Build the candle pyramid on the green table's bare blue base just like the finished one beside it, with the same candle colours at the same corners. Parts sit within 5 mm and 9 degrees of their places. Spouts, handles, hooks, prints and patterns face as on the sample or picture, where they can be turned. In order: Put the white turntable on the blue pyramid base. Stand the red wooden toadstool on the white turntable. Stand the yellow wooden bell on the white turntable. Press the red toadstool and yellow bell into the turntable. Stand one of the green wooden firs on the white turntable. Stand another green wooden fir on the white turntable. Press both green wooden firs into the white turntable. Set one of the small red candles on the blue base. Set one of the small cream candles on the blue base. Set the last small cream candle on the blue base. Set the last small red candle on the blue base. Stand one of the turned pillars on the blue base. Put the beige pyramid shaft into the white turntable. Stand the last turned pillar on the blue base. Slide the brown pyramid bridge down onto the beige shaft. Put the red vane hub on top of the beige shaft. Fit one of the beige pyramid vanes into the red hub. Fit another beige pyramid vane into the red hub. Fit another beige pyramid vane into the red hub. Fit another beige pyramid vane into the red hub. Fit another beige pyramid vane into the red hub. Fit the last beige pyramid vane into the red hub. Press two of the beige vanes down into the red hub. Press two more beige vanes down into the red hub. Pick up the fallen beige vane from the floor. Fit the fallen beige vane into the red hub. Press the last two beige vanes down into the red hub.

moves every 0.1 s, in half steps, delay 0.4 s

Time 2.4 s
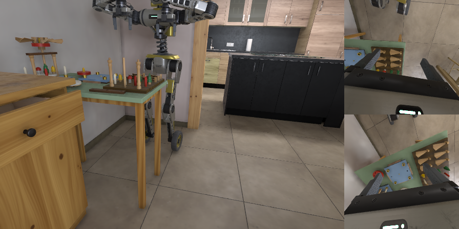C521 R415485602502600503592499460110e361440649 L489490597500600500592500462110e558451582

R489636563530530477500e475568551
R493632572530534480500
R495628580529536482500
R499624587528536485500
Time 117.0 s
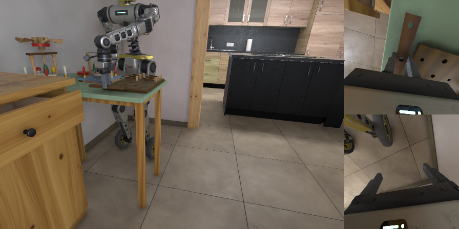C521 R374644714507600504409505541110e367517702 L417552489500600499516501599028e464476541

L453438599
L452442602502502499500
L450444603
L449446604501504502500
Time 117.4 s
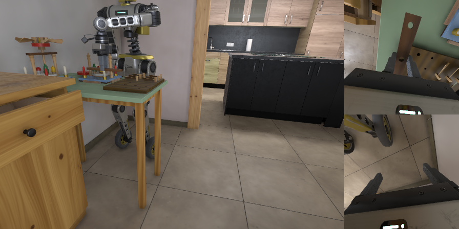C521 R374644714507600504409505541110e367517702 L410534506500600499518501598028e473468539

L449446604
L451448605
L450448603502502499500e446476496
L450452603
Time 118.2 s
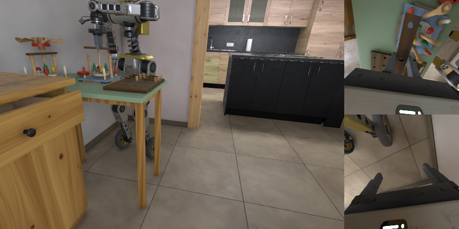C521 R374644715507600504409505541110e367517702 L389510551500600499521501598028e460459538

L492526514
L499520503
L500508500
hold
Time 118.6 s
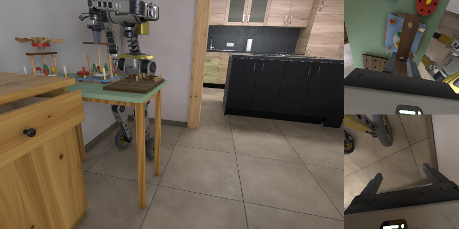C521 R374644714507600504409505541110e367517702 L383507566499600500522500598028e450458539

hold
L502502499499500498500
L502508499
L499512498
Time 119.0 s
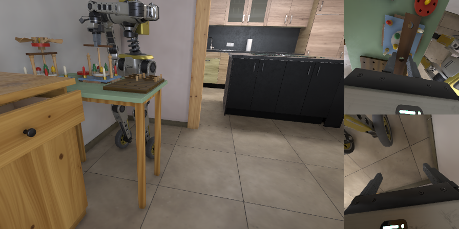C521 R374644714507600504409505541110e367517702 L382510566499600500522500598028e450460539

L500516500
L500522500
L500528500
L500530500
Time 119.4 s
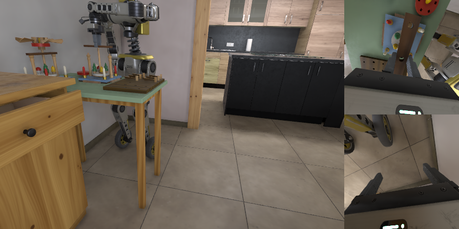C521 R374644714507600504409505541110e367517702 L383512566500600499522501598028e449461539

L498526501
L500514500
L500504500
hold
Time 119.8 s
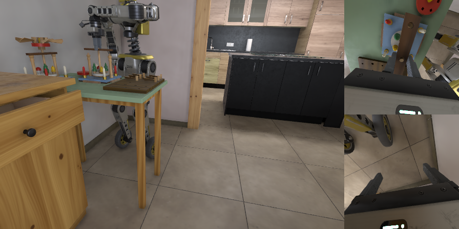C521 R374644714507600504409505541110e367517702 L383517566500600500522500598028e449463540

hold
L500502500
L500504500
L500508500502500499500
L500512500
L501516502
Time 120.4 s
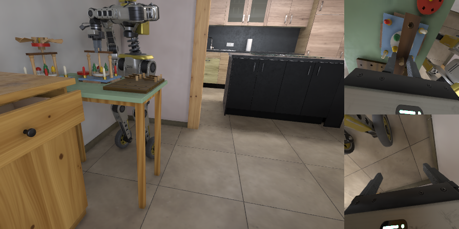C521 R374644714507600504409505541110e367517702 L382519566500600499522501598028e449465540

L501520502
L503526501
L503526501
L503520501
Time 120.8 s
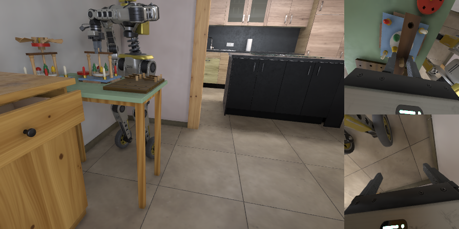C521 R374644715507600504409505541110e367517702 L382521566500600500522500598028e450465540

hold
hold
L503510501
L500502500500500500515
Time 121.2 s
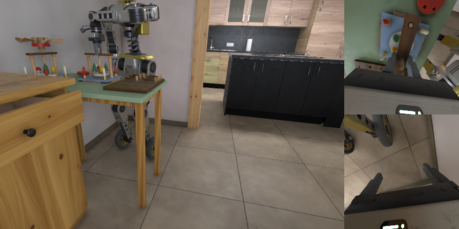C521 R374644715507600504409505541110e367517702 L382523566500600500522500598028e449467540

hold
hold
hold
L500496500
L498480501
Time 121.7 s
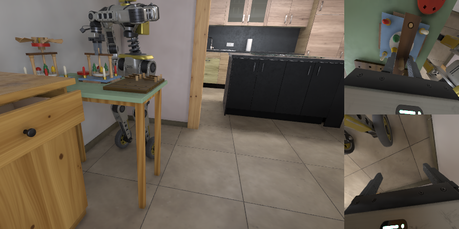C521 R374644714507600504409505541110e367518702 L382523566500600500522500598043e450467540

L490464506501498502500
L462460523501498506500
L432464542502496511492
L411474557503494512500
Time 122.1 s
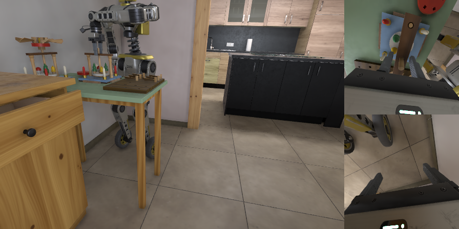C521 R374644715507600504409505541110e367517702 L382522567500600500522500598043e449466540

L400486563502494515500
L398510562502494515500
L403536559502494515500
L420568549501494513500
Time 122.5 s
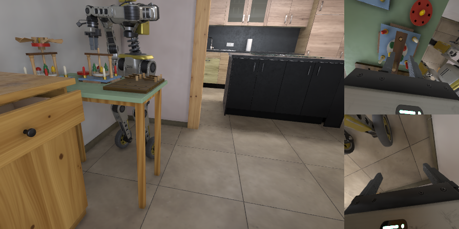C521 R374644715507600504409505541110e367517702 L369514575493600501519500598035e438463543

L440590536500496512500
L462602523500498507500
L480600512500498504500
L491578505
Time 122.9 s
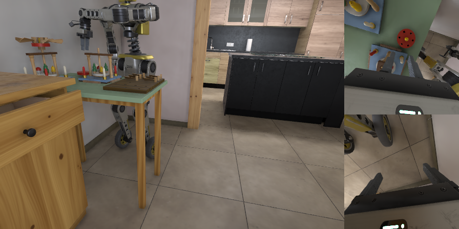C521 R374644714507600504409505541110e367517702 L349521588483599502515500599035e422468553

L498552501
L500526500
hold
hold
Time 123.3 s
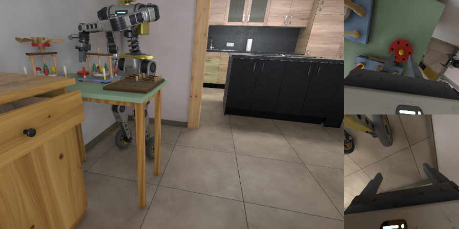C521 R374644714507600504409505541110e367517702 L343541591480598502513500599035e419478559

hold
L502520499
L502540499
L501544502501502502500
L500534500
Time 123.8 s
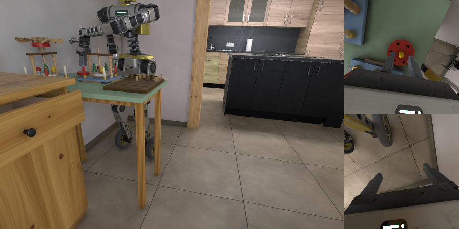C521 R374644715507600504409505541110e367517702 L343544591480598502513500599035e419480559

L502520499
L500506500
hold
L500500500500500500464
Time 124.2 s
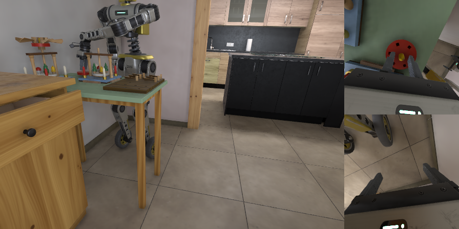C521 R374644714507600504409505541110e367517702 L344552591479598503514500599035e420484561

L500500500
hold
hold
hold
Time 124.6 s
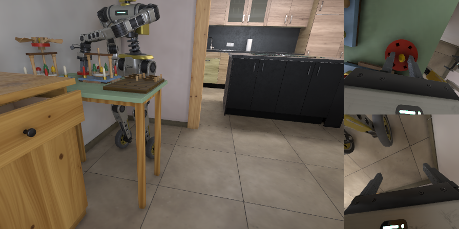C521 R374644714507600504409505541110e367517702 L344553591479598503514500599015e420484561

hold
L500476500
L500446500
L502414499
L503394498
L510382494500504500500
L517382490500508500500
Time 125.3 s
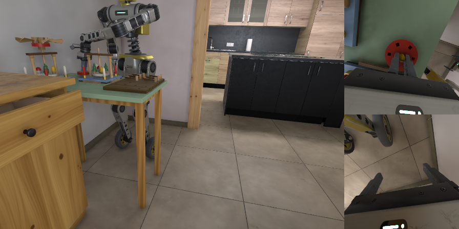C521 R374644714507600504409505541110e367517702 L344550591479598503514500599014e420482560

L529386482502514499500
L543394474502520499500
L562410460500528500500
L579428452500534500500
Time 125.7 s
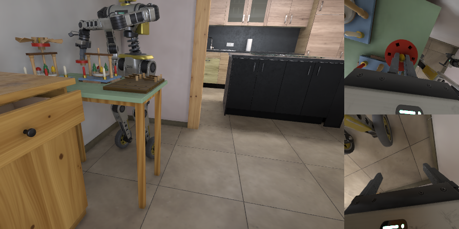C521 R374644715507600504409505541110e367517702 L345526590478598503516500599014e421470554

L592450444500540500500
L596470439500544500500
L595484440500542500500
L587494447501538497500
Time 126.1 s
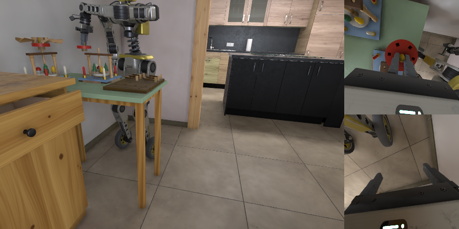C521 R374644714507600504409505541110e367517702 L356505583479598507533500595014e433460545

L561506463501528497500
L536514478500516500500
L515512491500508500500
hold
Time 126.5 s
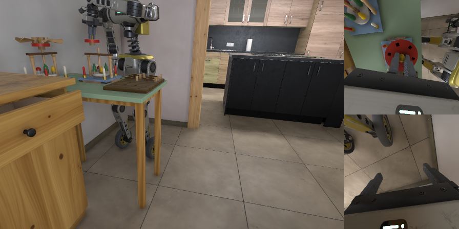C521 R374644714507600504409505541110e367517702 L376498571482598513560501580014e454459538

hold
L500500500
hold
L499504498
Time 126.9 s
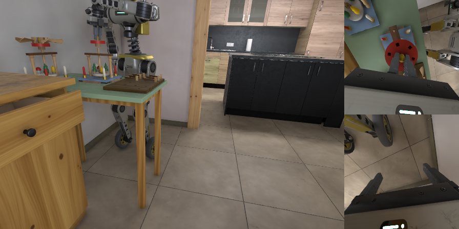C521 R374644714507600504409505541110e367517702 L383500566484598515569500573014e460461538

L497508499497498499500
L498512501
L498516501
L500522500
L500526500
